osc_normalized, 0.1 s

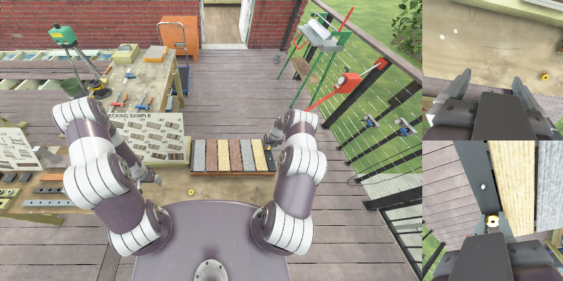R 523 -356 78, 0 0 -100, 6 100 0, 27. L 284 315 115, 1 0 -100, 1 -100 0, 94. Base. Head 0 55. Camera 16 0 882, 57 0 -82, 0 -100 0

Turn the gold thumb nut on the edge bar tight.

[0.000, 0.000, 0.000, 0.001, 0.009, -0.006, 1.00, 0.000, 0.000, 0.000, 0.000, 0.000, 0.000, -1.00, 0.000, 0.000, 0.000, 0.000, 0.000]
